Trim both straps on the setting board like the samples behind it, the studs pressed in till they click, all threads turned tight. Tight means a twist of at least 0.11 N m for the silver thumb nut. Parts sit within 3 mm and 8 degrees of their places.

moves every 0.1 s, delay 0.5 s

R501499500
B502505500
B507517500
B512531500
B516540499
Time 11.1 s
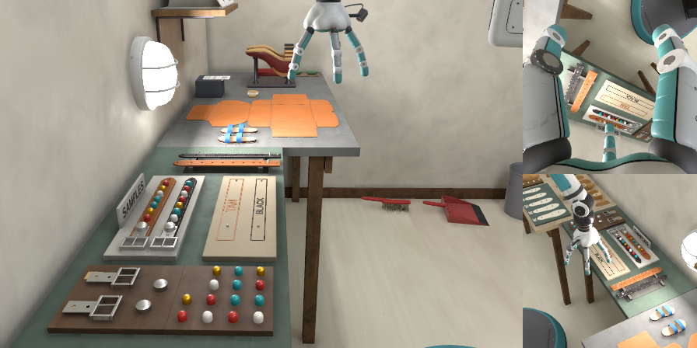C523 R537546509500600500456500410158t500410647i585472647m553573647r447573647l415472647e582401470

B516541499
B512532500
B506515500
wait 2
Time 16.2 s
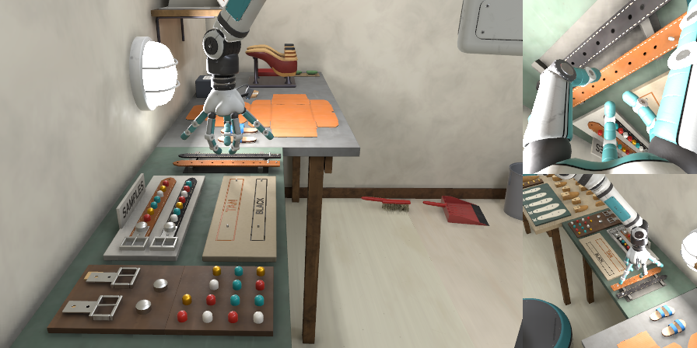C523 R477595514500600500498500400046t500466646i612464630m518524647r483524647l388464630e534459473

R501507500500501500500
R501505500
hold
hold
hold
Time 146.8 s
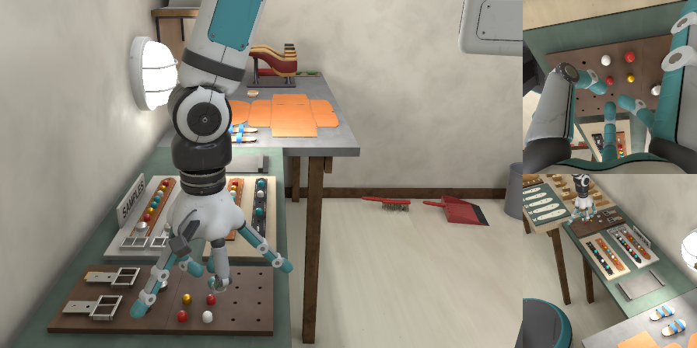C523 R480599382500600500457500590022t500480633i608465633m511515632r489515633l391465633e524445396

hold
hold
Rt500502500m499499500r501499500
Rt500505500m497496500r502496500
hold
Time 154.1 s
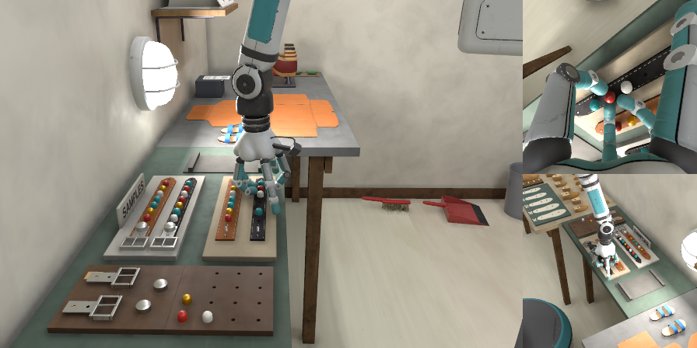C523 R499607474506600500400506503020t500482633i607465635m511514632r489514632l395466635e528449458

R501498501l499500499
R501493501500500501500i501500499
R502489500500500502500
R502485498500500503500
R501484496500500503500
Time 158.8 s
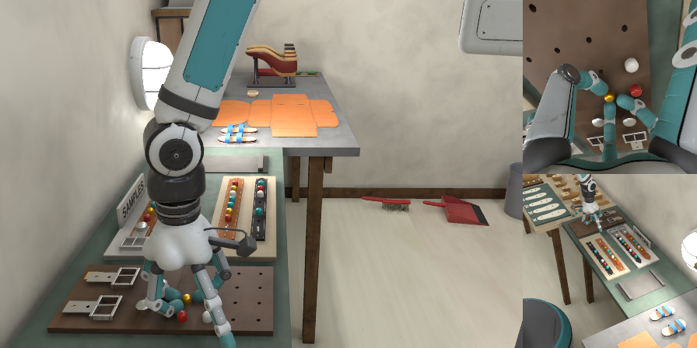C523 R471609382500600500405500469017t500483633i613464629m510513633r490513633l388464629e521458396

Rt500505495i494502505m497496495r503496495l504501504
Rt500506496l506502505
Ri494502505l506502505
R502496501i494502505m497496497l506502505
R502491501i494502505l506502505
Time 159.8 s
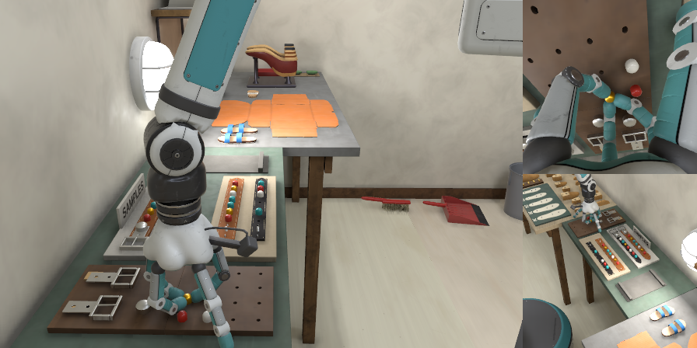C523 R472607382500600500405500469009t500487632i603467637m508510632r492510632l396466636e521456397

R512493529500504500500
R516497538500506500500i496501502l505502503
R519498545500507500500
R521499549500507500500
R521499551500508500500
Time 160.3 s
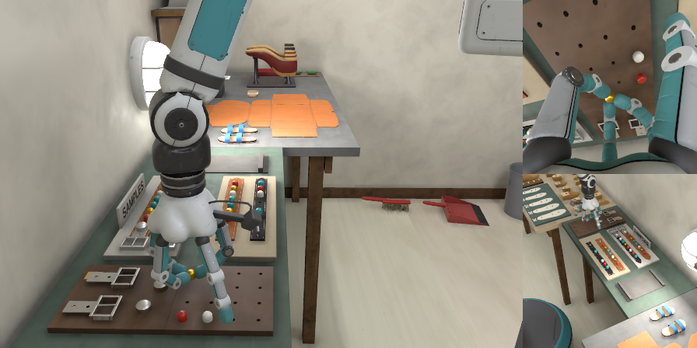C523 R473600387499600500404500471009t500487632i595469642m508510632r492510632l404469642e522449399

R521499551500508499500
R521499551500507499500
R521499551501507499500
R521499551501508499500
R520500549501508498500
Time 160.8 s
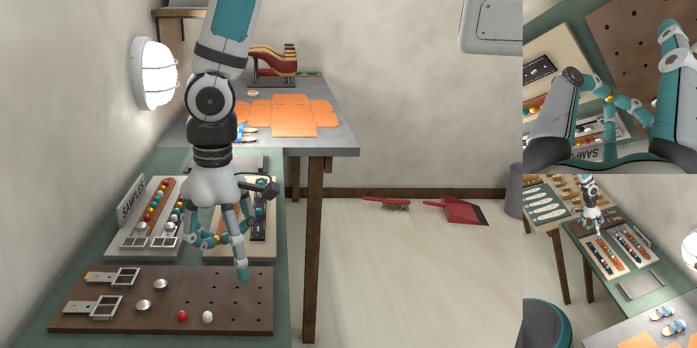C523 R482599409499600500402499482009t500487632i590470645m508510632r492510632l410471645e522442412

R519500547500507498500
R516503539500505498500
R513506530501503498500
R508511518501501498500
R504512509500500498500
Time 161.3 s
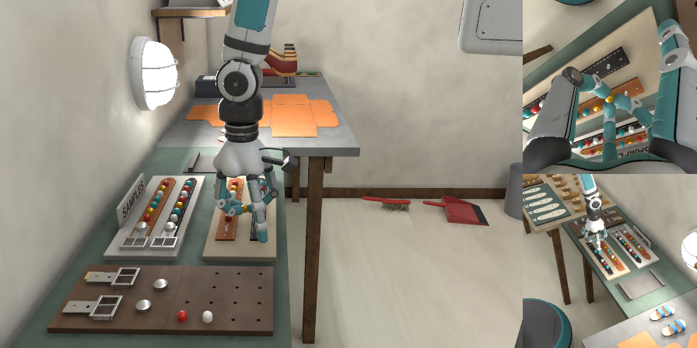C523 R492599437501600500400501496009t500487632i590470645m508510632r492510632l410471645e523439431

R502508503
hold
hold
hold
R500500500t500504497i499501500m498497498r503498499
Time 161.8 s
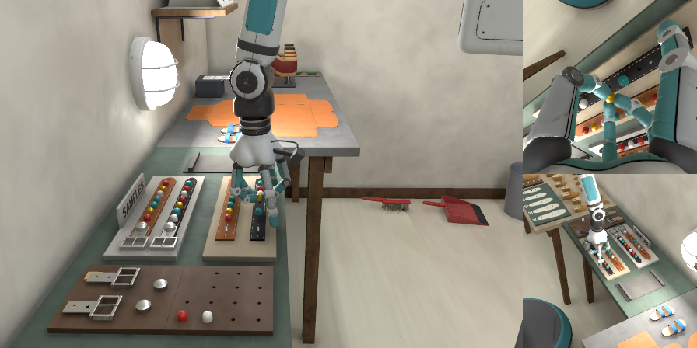C523 R498603453505600500400505503009t500487632i590470645m508510632r492510632l410471645e525442444

R500501500r502498499
R501502501t500503498i501500500m499498499r502499499l499500499
R501502501i503499499l497499498
R501502500t500502499i505498498m499498499r501499499l495498497
R501502500i506498497l494498497
R501502500i506498496l494498496
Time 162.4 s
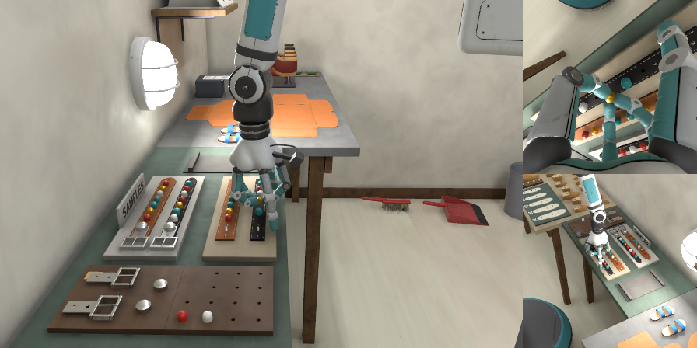C523 R498604454506600500400506503010t500487632i590471645m508510632r492510632l410471645e525444445

R501502501t500502499i506498496l494498497
R501502501i505498497l495498497
Ri504499497l496498497
R501500500i503499498l497499498
hold
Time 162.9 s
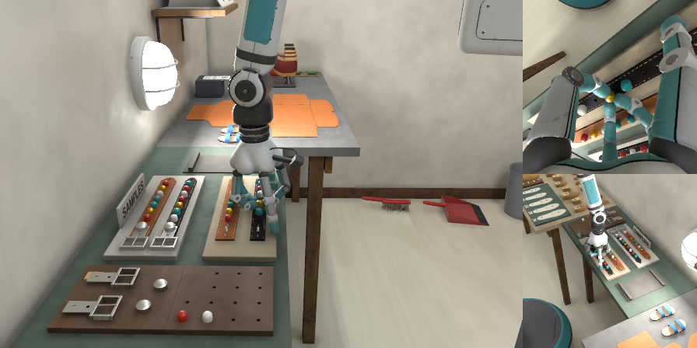C523 R498606454506600500400506503011t500487632i595469643m508511633r492511633l405469642e524446445

Ri502499499
Rm499499499l499500499
Rt500501499r501499500
Ri499500500r500499500
Rt500499500m501500500r500501500l500500501
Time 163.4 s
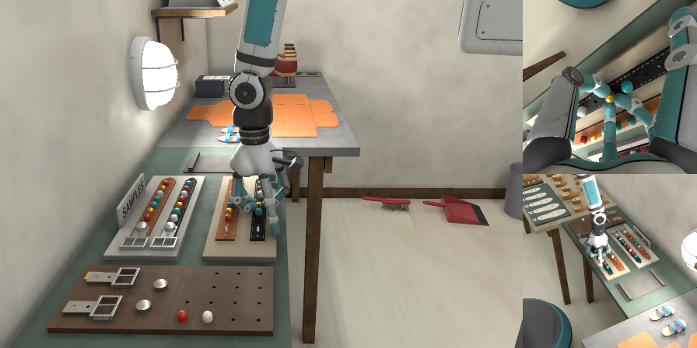C523 R498607454506600500400506503011t500487633i601467638m508511633r492511633l399467638e524447445

Rm501501500
Rt500499500r499501500l501500501
Rt500499500m501501500r499501500l501500500
Rt500497500m502503500r498503500l501500500
Rt500496500m502504500r497504500l501500500
Rm502503500r498503500l498499498
hold
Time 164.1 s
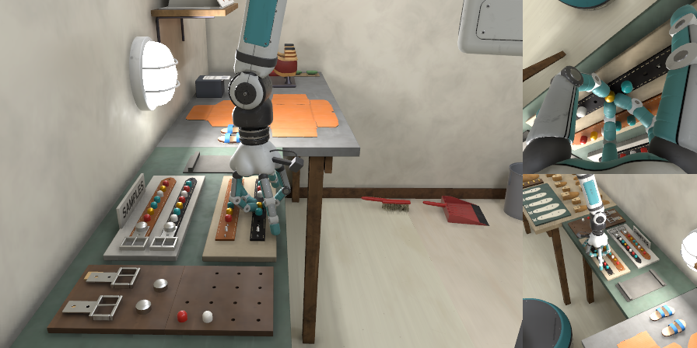C523 R498607454506600500400506503013t500486633i602467638m509511633r492512633l397467637e524447445

Rl496499497
Rl496499496
Rl495499496
Rl495499495
Rl495499495
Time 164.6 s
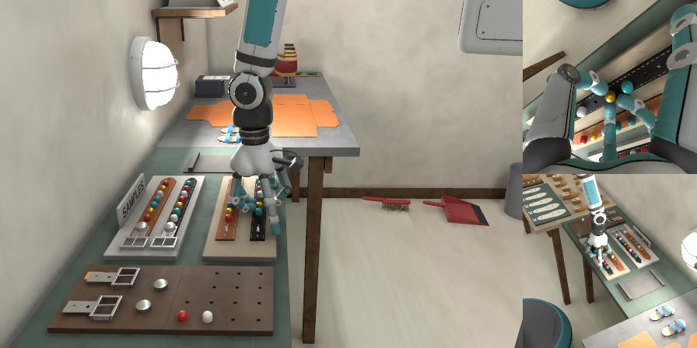C523 R498607454506600500400506503021t500481633i602467638m511515633r489515633l401468641e524447445

Rl495499494
R501498500
R501494501500500501500l494498494
R502489500500500502500i504499498l495498497
R501485499500500503500i507498495l497499499
R500483496500500503500i508498494l497499498
R497484489500499503500i506498495l496498496
R495487480500497503500i505498496l495498495
R491491470500495502500l496498496
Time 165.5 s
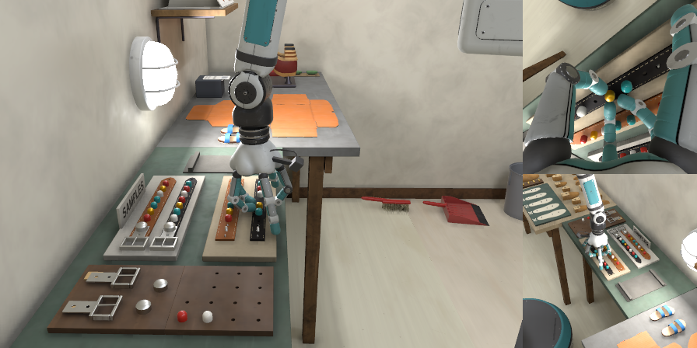C523 R498606454505600500400505503021t500481633i602467638m511515633r489515633l397467636e524446445

R487495462500492501500
R485498454500490500500i501500499
R483499449500489500500
R483499448499488500500l499500500
R483499448499488500500i502499498
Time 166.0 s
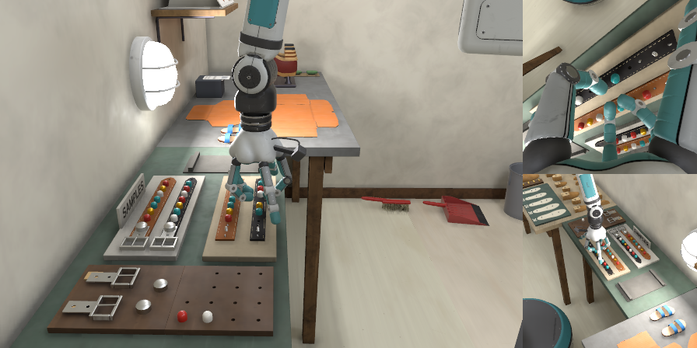C523 R497599449500600500400500501021t500481633i611464631m511515633r489515633l390464631e526438441

R483499448500488500500
R483499447500488500500
R483499447499488500500i501500499
R482499447499488500500
R482499448499488501500
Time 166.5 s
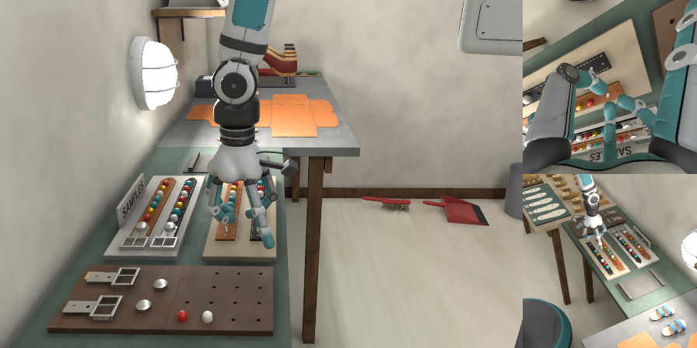C523 R488597424500600500402500483021t500481633i611464631m511515633r489515633l388463629e523439423

R483499449499488501500
R485498454500491500500i502499498
R488499462500495500500
R493499478
R499499493i501500499
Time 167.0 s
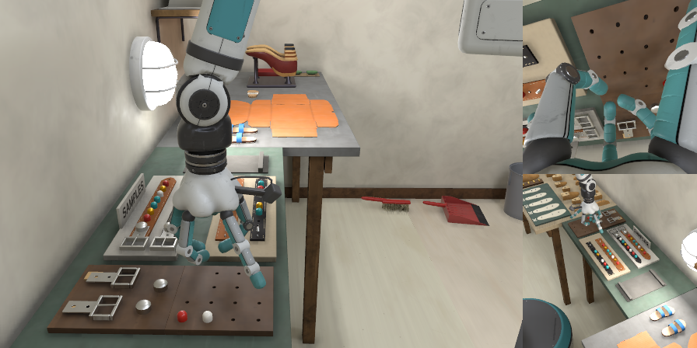C523 R478598392500600500409500459021t500481633i611464630m511515633r489515633l387463629e523445401

hold
R501498501
hold
hold
R501511501i502499498
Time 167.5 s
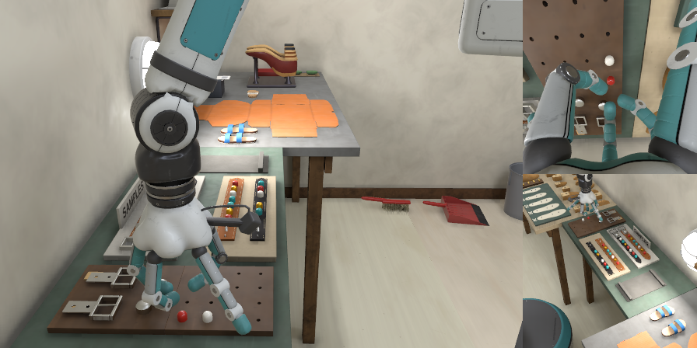C523 R471598373500600501414500449021t500481633i613463629m511515633r489515633l387463629e524450392

R501522501
R501523501
R501516500i501500499
R501512500
R502509500
